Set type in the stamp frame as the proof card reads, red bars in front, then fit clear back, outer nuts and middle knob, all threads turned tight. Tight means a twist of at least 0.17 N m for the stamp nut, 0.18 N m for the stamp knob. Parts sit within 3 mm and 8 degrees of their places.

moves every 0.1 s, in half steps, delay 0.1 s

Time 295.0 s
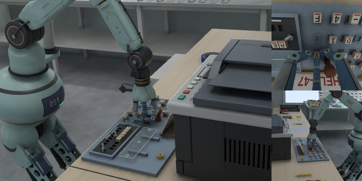C525 R493693604501600501583498556015t500484647i514509647m487507646e448558623

hold
R501484498
R499470493
R493468468
R487474442
R487484417
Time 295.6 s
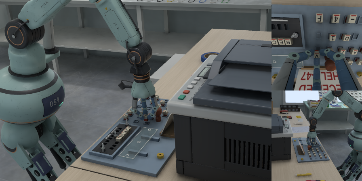C525 R492688602501600501582498557015t500484646i514508647m487507646e445555623

R490494403
R509500399
R530500402
R549502413
R558506422t500506498i494494497
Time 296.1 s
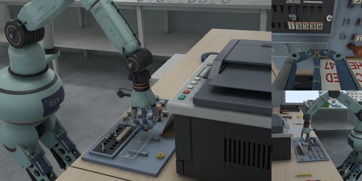C525 R493686576501600502582498556015t500484646i514508647m487507646e443561611

R550516443t500507497i493494496m507496497
R535524462i492494496
R518524480t500508497
R506518494
R502508501m507496496
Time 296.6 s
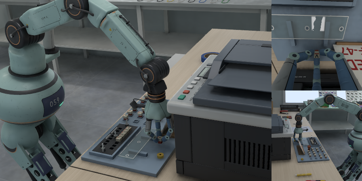C525 R504690563501600502583498556015t500484647i514508647m488507647e448577604

R501502503498500499500
hold
R500500500
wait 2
R500502500
R500508500501502503500
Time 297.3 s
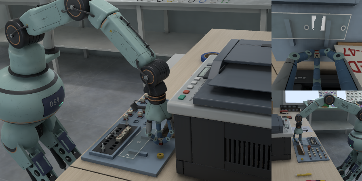C525 R505692563501600501583498556015t500485647i514508647m488508646e448577604

R498510499503502506500
R498508499
R501504498501500503500
R500502500
hold
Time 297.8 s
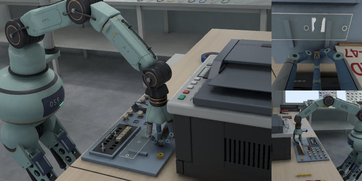C525 R505693562498600503583500556015t500485647i514508647m488508646e449580604

hold
R500500500t500504499i496497498m503498499
Rt500499500i499500500m501500500
Rt500498500i502501500m498501500
R500500500t500496500i504502500m496502500
Rt500495500i505502500m495503500
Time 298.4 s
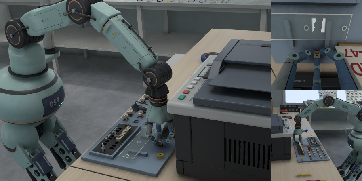C525 R504693563498600502583501556018t500483647i516509647m486508647e449580604

Ri503502500
Ri501501500
hold
Rm499500500
R500498500
R500496500
R500494500
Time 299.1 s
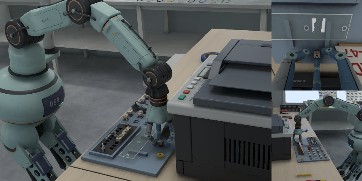C525 R504693563498600502583501556028t500478647i519511647m482511647e449580604

R500490500500498500500
R500482500500494500500
R500480500500476500500
R500484500499450497500
R500488500500438496500
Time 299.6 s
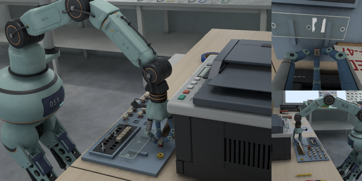C525 R505689562498600502578500563028t500478647i519511647m481511647e448578604

R499492502500440496500
R499498502499456497500
R500504500499478497500
R500506500
R500504500
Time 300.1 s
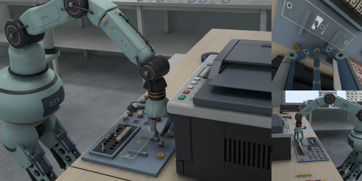C525 R505688563501600501544499590028t500478647i519511647m481511647e448575605

hold
hold
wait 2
R500512500
R500522500501498503500
R500522500
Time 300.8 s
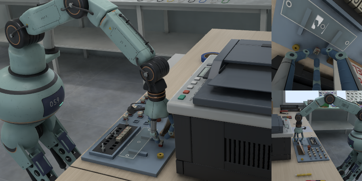C525 R505690563501600501544499590028t500478647i519511647m481511647e448576605

R500518500
hold
hold
hold
Rt500506500i495497500m504497500
hold
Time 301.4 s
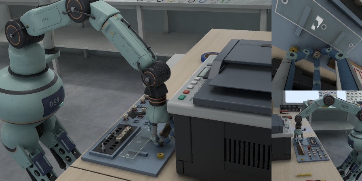C525 R505693563500600502543499590028t500478647i519511647m481511647e449579604

Rt500507500i495497500m505497500
Rt500507500m505498500
Rt500502499i498499499m502500499
Rt500504497i493496496m506497496
Rt500507496i488493494m510494494
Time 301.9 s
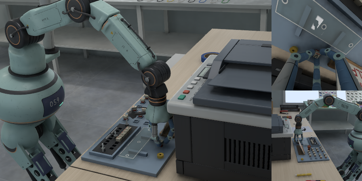C525 R505693563500600501543499590018t500485648i516509648m485509648e449579604

hold
Ri490495495m509495496
hold
hold
R500488500
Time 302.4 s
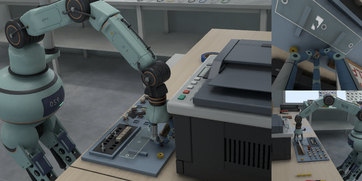C525 R505693563500600502543499590016t500486647i514508647m485508646e449579604

R496476500
R476468502
R452470508
R432478510501500498500
R420488512
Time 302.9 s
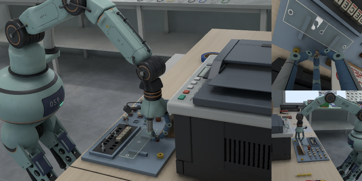C525 R499687563500600501543499590016t500486647i514508647m485508647e445571605

R412492514503502499500
R412494514
R413498513502500501500
R417502513502500501500m510496496
R434510511
